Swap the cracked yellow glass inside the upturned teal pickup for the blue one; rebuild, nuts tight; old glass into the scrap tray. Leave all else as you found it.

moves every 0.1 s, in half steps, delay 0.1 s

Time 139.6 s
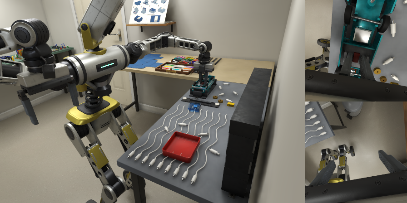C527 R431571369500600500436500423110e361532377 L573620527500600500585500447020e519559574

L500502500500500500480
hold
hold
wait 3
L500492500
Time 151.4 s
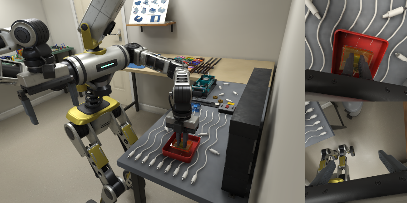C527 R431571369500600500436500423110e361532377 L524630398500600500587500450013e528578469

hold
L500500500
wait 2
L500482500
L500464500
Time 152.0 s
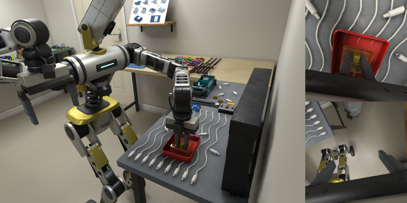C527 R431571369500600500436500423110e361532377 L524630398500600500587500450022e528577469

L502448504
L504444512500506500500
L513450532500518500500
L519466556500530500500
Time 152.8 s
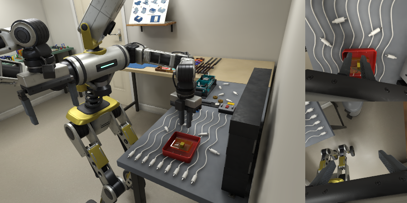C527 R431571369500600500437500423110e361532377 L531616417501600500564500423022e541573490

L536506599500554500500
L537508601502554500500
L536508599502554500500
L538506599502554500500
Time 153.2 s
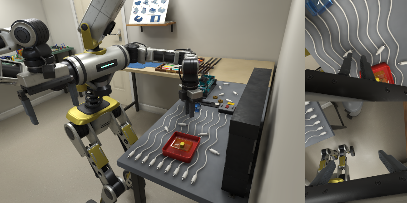C527 R431571369500600500436500423110e361532377 L539618438500600500529500404022e546573512

L538506599502554502500
L536506599500554502500
L534506595500552500500
L532506587502548500500
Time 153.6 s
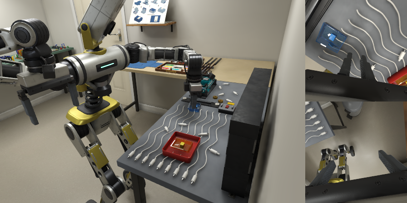C527 R431571369500600500436500423110e361532377 L547619460500600499489499401022e544572534

L526504565502536500500
L517502544500524500500
L509502522500514500500
hold
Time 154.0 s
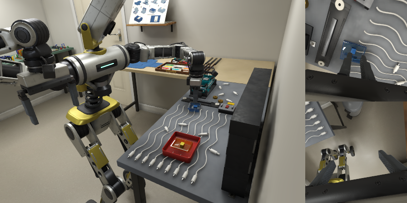C527 R431571369500600500436500423110e361532377 L552620472500600500466500406022e541571544

hold
L500500500
L500502502
L500516502
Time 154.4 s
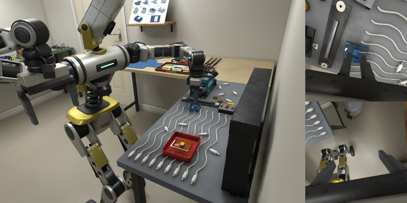C527 R431571369500600500437500423110e361532377 L552620473500600500465500406022e541571544

L500530500
L500538500
L500538500
L502532500
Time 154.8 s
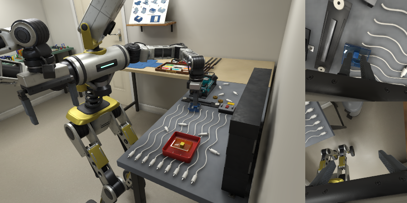C527 R431571369500600500436500423110e361532377 L552627473500600500465500406022e541573544

L500522500
L500514500
L500508500
L500504500
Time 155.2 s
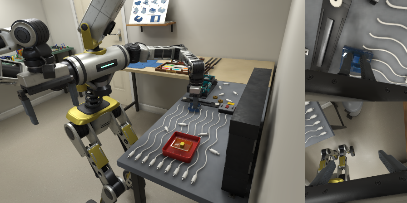C527 R431571369500600500436500423110e361532377 L552631473500600500465500406022e540575544

hold
L500500500500500500487
hold
hold
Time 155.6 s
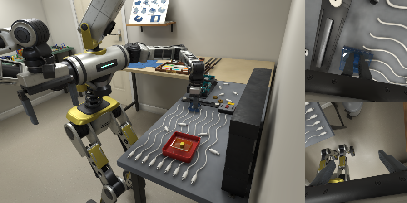C527 R431571369500600500436500423110e361532377 L552631473500600500465500406013e540575544

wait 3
L500482502500498500500
L502464506500496500500
L508448520500486500500
L515440536500474500500
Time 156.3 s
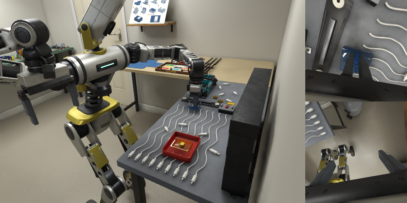C527 R431571369500600500436500423110e361532377 L552626474500600500467500405013e540572546

L523440555500460500500
L528448571500450500500
L532452579500444500500
L534454581502440500500
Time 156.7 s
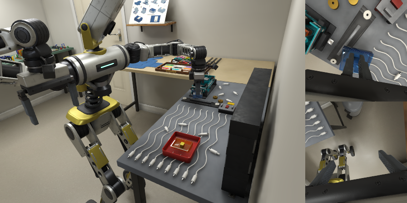C527 R431571369500600500436500423110e361532377 L557614487500600499499499400013e535567557

L536462585502438500500
L536474589500436500500
L536488593500434500500
L536498591500434500500
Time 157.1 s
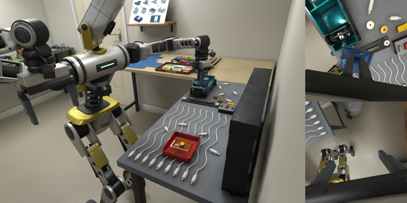C527 R431571369500600500436500423110e361532377 L565606506500600500545500411013e526564567

L536500585500438500500
L532500579500444500500
L526506563502456500500
L517514544502470500500
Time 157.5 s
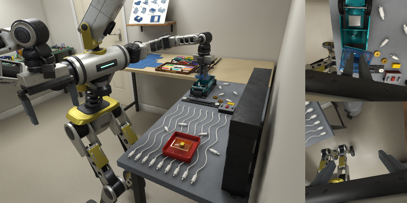C527 R431571369500600500436500423110e361532377 L572606524500600500579500439013e520562573

L511530522500484500500
L504542508500494500500
L500538502
L498526500
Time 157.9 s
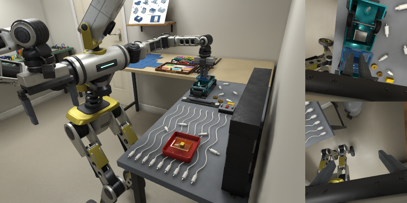C527 R431571369500600500436500423110e361532377 L574613528500600500585500448013e519562574

L500512498
L500504500
hold
L500500500
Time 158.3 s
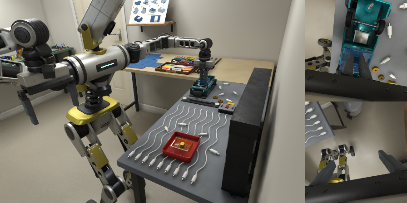C527 R431571369500600500436500423110e361532377 L574616528500600500585500448013e519562574

hold
L500502498
L500506498
L498510498
L500510498
L500510500
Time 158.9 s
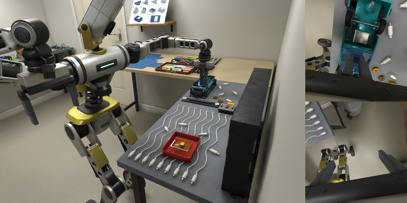C527 R431571369500600500436500423110e361532377 L574617528500600500585500448013e519562574

L500512502
L500512502
L502510502
L502510502
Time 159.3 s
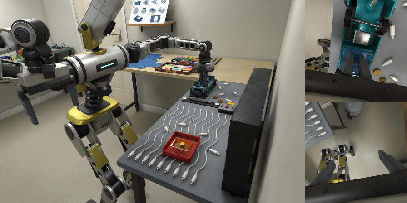C527 R431571369500600500436500423110e361532377 L574620528500600500585500448013e519562574

L500512500
L500512500
L500512500
L500510500
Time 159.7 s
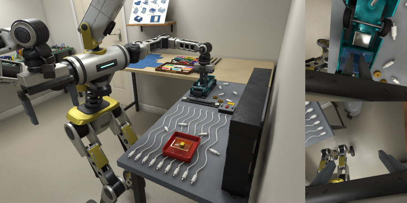C527 R431571369500600500436500423110e361532377 L574622528500600500585500448013e519562574

L500510500
L500510500
L500512500
L500512500
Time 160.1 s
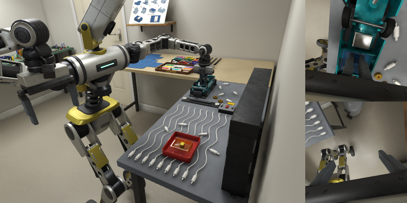C527 R431571369500600500436500423110e361532377 L574625528500600500585500448013e519562574

L500512500
L500510500
L500510500
L500512500
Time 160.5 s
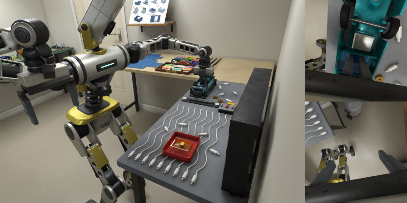C527 R431571369500600500436500423110e361532377 L574627528500600500585500448013e519562574

L500512500
hold
hold
L500500498500500500510
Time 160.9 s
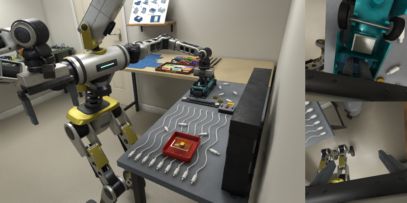C527 R431571369500600500436500423110e361532377 L574629528500600500585500448013e520563574

L500500498500500500509
L500500500
hold
L500498500
L500482500
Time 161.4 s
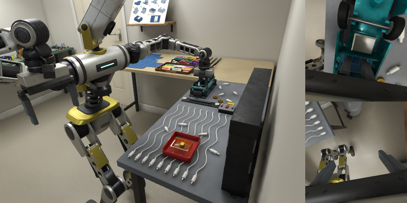C527 R431571369500600500436500423110e361532377 L574629528500600500585500448022e520563574

L500464500
L500454500
L500448500
L500446500
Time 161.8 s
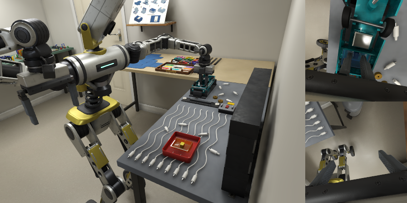C527 R431571369500600500436500423110e361532377 L574621528500600500585500448022e519562574

L502448496
L505464478
L509482456
L514496432
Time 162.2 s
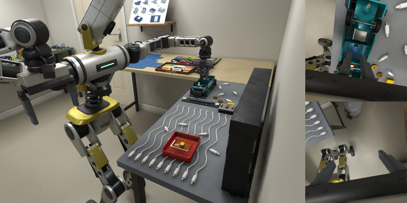C527 R431571369500600500436500423110e361532377 L575612525500600500585500448022e522563572

L520502413500500500497e555518447
L524504401e558514435
L523504395
L523506391
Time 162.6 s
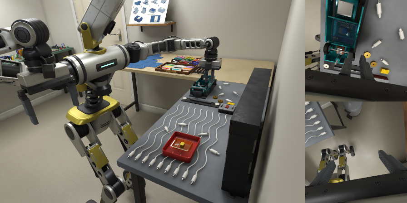C527 R431571369500600500436500423110e361532377 L579612506499600500585501448019e534566558

L523508391
L525508393
L523510395500500498500
L521510397
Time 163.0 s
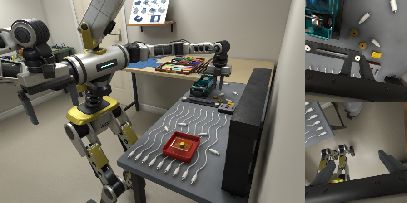C527 R431571369500600500436500423110e361532377 L585613482499600500585501448019e543569537

L522510405
L518506428
L511504454
L505502478
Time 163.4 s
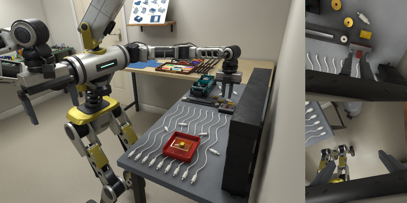C527 R431571369500600500436500423110e361532377 L589615464500600500585500448019e546570521

hold
hold
hold
L500516500
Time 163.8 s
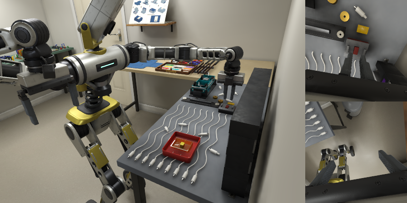C527 R431571369500600500436500423110e361532377 L589615463500600500585500448019e546570520

L500532500
L500542500
L498540500500502500500
L498532500
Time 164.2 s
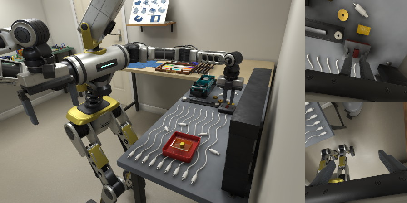C527 R431571369500600500436500423110e361532377 L589623463500600500585500447019e546573520

L500522500
L502514500
L500510500
hold
